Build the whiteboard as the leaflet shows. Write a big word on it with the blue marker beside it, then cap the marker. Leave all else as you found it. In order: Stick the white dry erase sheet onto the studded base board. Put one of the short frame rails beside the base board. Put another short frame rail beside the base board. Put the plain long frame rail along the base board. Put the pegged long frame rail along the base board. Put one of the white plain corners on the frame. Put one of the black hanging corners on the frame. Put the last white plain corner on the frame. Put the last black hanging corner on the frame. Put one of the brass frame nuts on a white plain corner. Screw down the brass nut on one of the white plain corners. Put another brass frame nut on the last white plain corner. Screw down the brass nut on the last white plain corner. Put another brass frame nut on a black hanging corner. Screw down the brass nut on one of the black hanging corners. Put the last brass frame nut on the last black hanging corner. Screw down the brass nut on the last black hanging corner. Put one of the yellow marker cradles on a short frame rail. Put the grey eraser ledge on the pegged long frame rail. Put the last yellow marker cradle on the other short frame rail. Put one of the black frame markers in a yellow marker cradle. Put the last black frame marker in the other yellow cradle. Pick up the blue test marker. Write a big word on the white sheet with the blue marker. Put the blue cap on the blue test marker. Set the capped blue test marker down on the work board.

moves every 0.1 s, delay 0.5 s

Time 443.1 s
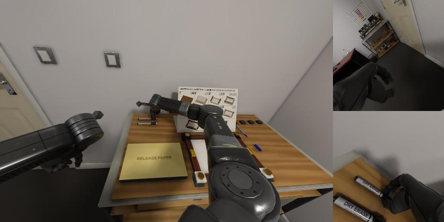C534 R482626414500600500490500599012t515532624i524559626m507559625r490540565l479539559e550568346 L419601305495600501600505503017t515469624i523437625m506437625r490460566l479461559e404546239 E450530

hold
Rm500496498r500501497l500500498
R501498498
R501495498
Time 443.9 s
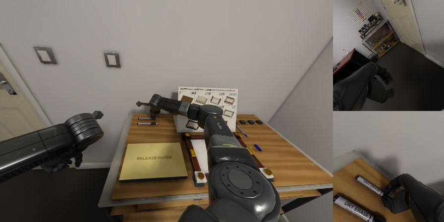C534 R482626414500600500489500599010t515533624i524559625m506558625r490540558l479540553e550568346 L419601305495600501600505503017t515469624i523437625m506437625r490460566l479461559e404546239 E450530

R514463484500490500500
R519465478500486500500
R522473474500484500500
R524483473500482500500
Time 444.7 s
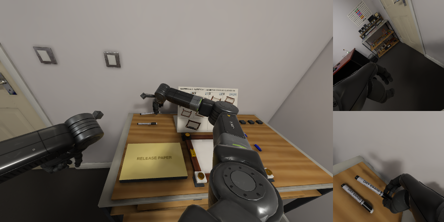C534 R490605405501600501470500595010t515533624i524558625m506558625r490542556l478542551e566561341 L419600305495600501600505503017t515469624i523437625m506437625r490460566l479461559e404546239 E450530

R526499471500481500500
R525499471500481501500e529491474
R525499470499481501500
R525499471499481500500
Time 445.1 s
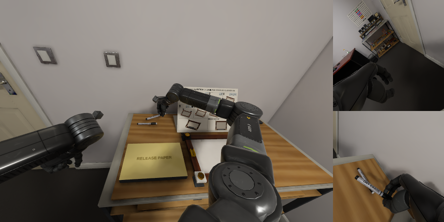C534 R499604395501600501449500586010t515533624i524558625m506558625r490542556l478542551e577558335 L419601305495600501600505503017t515469624i523437625m506437625r490460566l479461559e404546239 E450530

R526499471499481500500
R525499471499481500500
R525499471500481500500
R525499472500481500500e516501475
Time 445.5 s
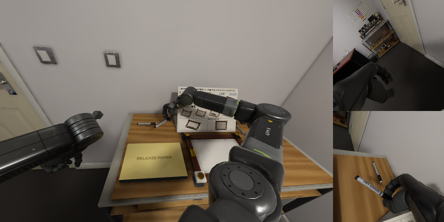C534 R509603384500600501427499569010t515533624i524558625m506558625r490542556l478542551e591552325 L419600305495600501600505503017t515469624i523437625m506437625r490460566l479461559e404546239 E450530

R525499471499481500500e515506476
R525499471499481500500e513505477
R525501471499481500500e512503477
R525506472499481500500e510504479
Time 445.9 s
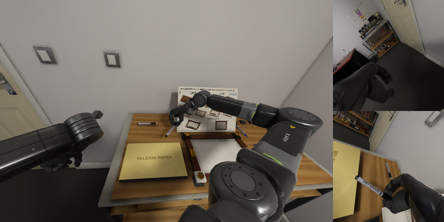C534 R521603370500600501410500543010t515533624i524558625m506558625r490542556l478542551e602549311 L419600305495600501600505503017t515469624i523437625m506437625r490460566l479461559e404546239 E450530

R523512474500482500500e508506481
R520518478500485499500
R514520484499489499500
R508517490499493500500
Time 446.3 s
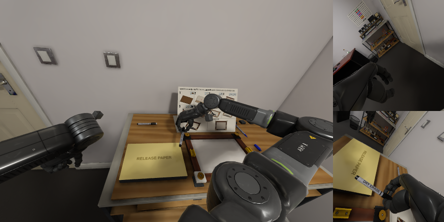C533 R530604360499600501402499521010t515533624i524558625m506558625r490542556l478542551e606550303 L419601305495600501600505503017t515469624i523437625m506437625r490460566l479461559e403546239 E450530

R503512495
R501506498500499499500
R500502499
R499500499
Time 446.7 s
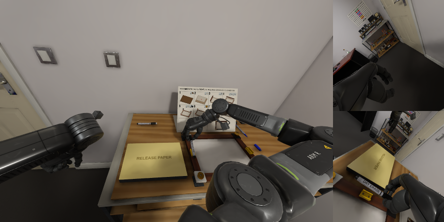C533 R539611350500600501400500496010t515533624i524558625m506558625r490542556l478542551e610552294 L419600305495600501600505503017t515469624i523437625m506437625r490460566l479461559e404546239 E450530

hold
hold
hold
Rt501510497i499496499m500497499r500501500
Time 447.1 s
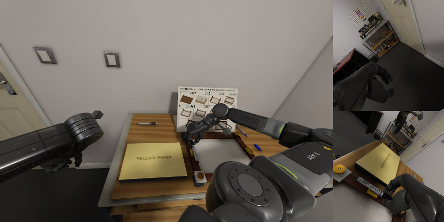C534 R541614349500600500400500493010t515533624i524558625m506558625r490542556l478542551e610552294 L419600305495600501600505503017t515469624i523437625m506437625r490460566l479461559e404546239 E450530

R499499500
hold
R499499500
R499499500
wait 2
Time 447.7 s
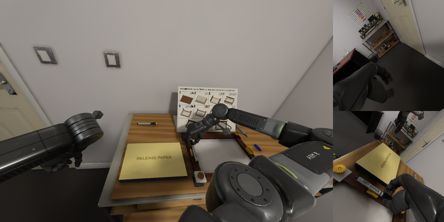C534 R540614349500600500400500493010t515533624i524559625m506558625r490543556l478542551e610552294 L419600305495600501600505503017t515469624i523437625m506437625r490460566l479461559e404546239 E450530

hold
R499500499
R499501499499499500500
R499502500498498500500
R499503500498498500500
R498504500498498500500
R498505499
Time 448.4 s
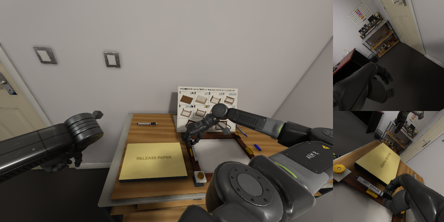C534 R540615349500600500400500493010t515533624i524559626m506559625r490543556l478542551e610552294 L419600305495600501600505503017t515469624i523437625m506437625r490460566l479461559e404546239 E450530

R499505499
R500504499
R500503500
hold
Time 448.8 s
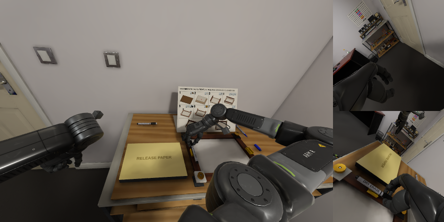C534 R540616349500600497400500490010t515533624i524559626m506559625r490543556l478542551e609553296 L419600305495600501600505503017t515469624i523437625m506437625r490460566l479461559e404546239 E450530

R499500499500499500500
hold
hold
hold
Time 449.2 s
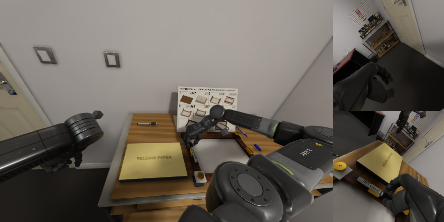C534 R540618349500600497401500490010t515533624i524559626m506559625r490543556l478542551e609553297 L419600305495600501600505503017t515469624i523437625m506437625r490460566l479461559e404546239 E450530

Rt500505498i500498499m500498499 L495499494500503500500t500505500i500495500m500495500e496491494
Rt499500500i500499500m500499500 L488499488500506500500e489485485
R499494499t500499500i500501500m500501500 L478498478500510499500i500496500m500496500e479486473
R499488500500501500500t500499500i500502500m500502500 L472499471500513499500e471492461
R496478502500503500500t500498500i500503500m500503500 L467499466500516499500e468494451
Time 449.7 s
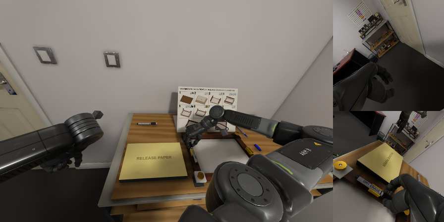C534 R540619349500600497401500489010t515533624i524559626m506559625r490543556l478542551e609553297 L419600305495600501600505503017t515469624i523437625m506437625r490460566l479461559e404546239 E450530

R491470506500507500500t500501500i499500500m500500499 L464499463500518499500e469497444
R485470511500511500500t500495500i500506500m500506500r500500501l500500501 L463498462499519499500e472498438
R481474516501515500500i500506500m500507500r500498503l500499503 L463498462499519500500e477499435
R478484520501517500500r500498506l501497504 L464498463500518500500e483501434
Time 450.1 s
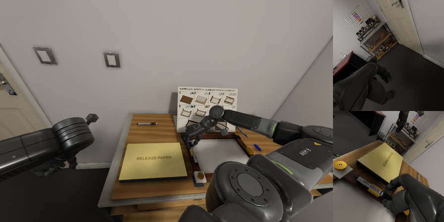C534 R540618349500600497401499489013t515532624i524560626m507559625r490543556l478542551e609553297 L413600299496600502600504493026t515474624i523433625m506433625r490460566l479461559e395541228 E450530

R476492521500519500500r500499504l500499504 L464499463500518499500e488505432
R475497521500519500500r500500503l500499502 L463499463500518499500e494506432
R475498520501519500500r500500502l500500502 L463500462499518500500e500507435
R475498521501519500500e489497519 L463498462499518500500
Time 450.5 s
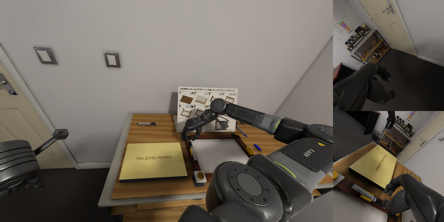C533 R537608352499600497400499498016t515531624i523562626m507561625r490543556l478542551e609552298 L400600286497600502596503471026t515474624i523433625m506433625r490460566l479461559e386541210 E450530

R475499521501519500500r500500502l501500502e488500520 L463498462500519499500
R475500521501520499500r500500502 L463499462500519499500
R475498521501520500500r500500502l500500502 L463498463500519500500
R475499521501519500500l500500502 L463499462499518500500
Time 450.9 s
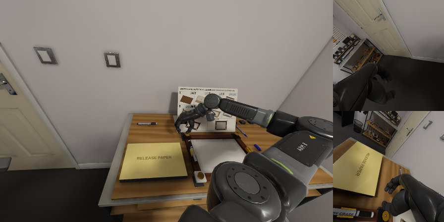C533 R527604361499600497403500524026t515527624i524568626m507568625r490541561l478540555e606550304 L385600271498600502585503447026t515474624i523433625m506433625r490460566l479461559e381542181 E450530

R476499521501519499500r500499501 L463499463499518500500
R475499521501520499500r500499501 L462499463499519500500
R475500521501520500500 L464499463499519500500e509503482
R475500521501519500500 L466499465500518501500
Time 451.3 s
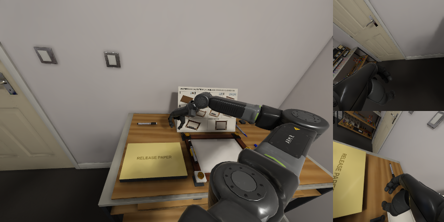C533 R516604371499600498415500553026t515526624i524568626m507568625r490541564l479539557e599549316 L369599253500600502565502424026t515474624i523433625m506433625r490460566l479461559e385547152 E450530

R476499521501519500500 L468498468500517501500
R476499521501519499500 L476500475499513500500
R476500521501520499500 L485499484499508500500
R476505521500519499500 L493499492499504500500
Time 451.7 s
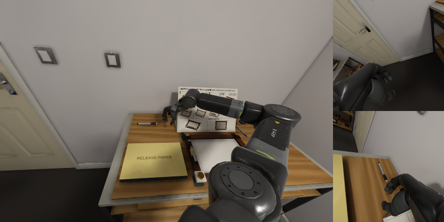C533 R506604380499600499433500574026t515526624i524568626m507568625r490540566l478539559e591553326 L353599238501600501543500410026t515474624i523433625m506433625r490460566l479461559e390550142 E450530

R477511521500519500500
R478521519501517500500
R482528515501515499500e468510513
R487526510500510499500
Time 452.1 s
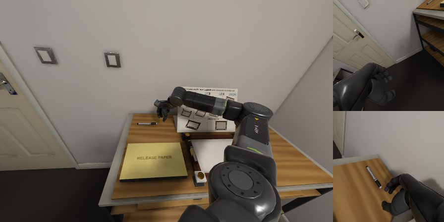C533 R496604389499600500456500590026t515526624i524568626m507568625r490540566l478539559e578558336 L342599226500600500523500403026t515474624i523433625m506433625r490460566l479461559e391551140 E450530

R493518506501506500500
R498512502
R500506500
R501501500
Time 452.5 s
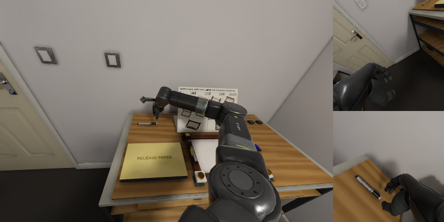C533 R486611397500600500480500598026t515526624i524568626m507568625r490540566l478539559e564563343 L341599225501600500521500402026t515474624i523433625m506433625r490460566l479461559e391551140 E450530

hold
hold
hold
hold
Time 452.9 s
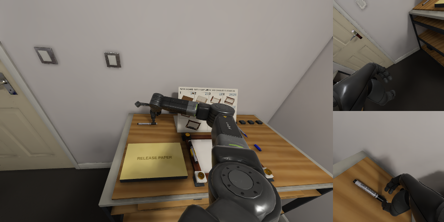C533 R484618400500600500488500599026t515526624i524568626m507568625r490540566l478539559e560565344 L341599225500600500521500402026t515474624i523433625m506433625r490460566l479461559e391551140 E450530

hold
R502498499 L501499499
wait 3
R500503499500501500500
R500506499
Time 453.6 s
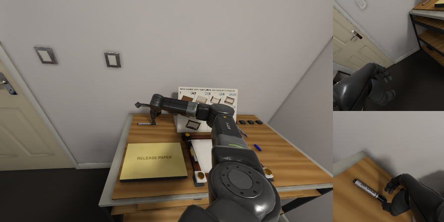C533 R484618400500600501488499599026t515526624i524568626m507568625r490540566l478539559e560565344 L341599225500600500521500402026t515474624i523433625m506433625r490460566l479461559e391551140 E450530

R500511499499501500500
R500513499
R500513499
R501511499
R501508499
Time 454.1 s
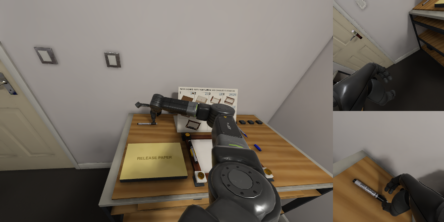C533 R484619400500600501489499599026t515526624i524568626m507568625r490540566l478539559e560565344 L341599225500600500521500402026t515474624i523433625m506433625r490460566l479461559e391551140 E450530

R501504499
hold
hold
R500502500t500503500i500496500m500497500
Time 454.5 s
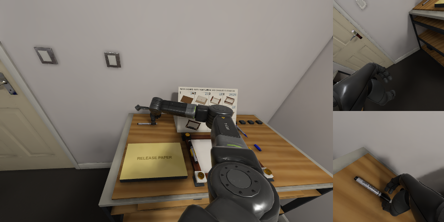C533 R484624399500600500489500599026t515526624i524568626m507568625r490540566l478539559e559567344 L341599225500600500521500402026t515474624i523433625m506433625r490460566l479461559e391551140 E450530

Rt500505500i500494500m500495500
Ri500494500m500495500
R501502499t500506500i500493499m500495500
Rt500504500i500492499m500495500
Rt500504500i500492499m500495500
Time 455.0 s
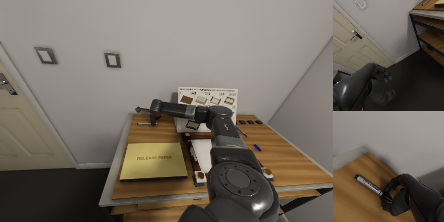C533 R484626400500600500489500599026t515526624i524567626m507568625r490540566l478539559e559567344 L341599225500600500521500402026t515474624i523433625m506433625r490460566l479461559e391551140 E450530

Rt500501500i499499500m500499500
Rt501505499i499498499m500498499r500500499
Rt501509497i499496498m499496498r500500497l501500497
Ri499495498
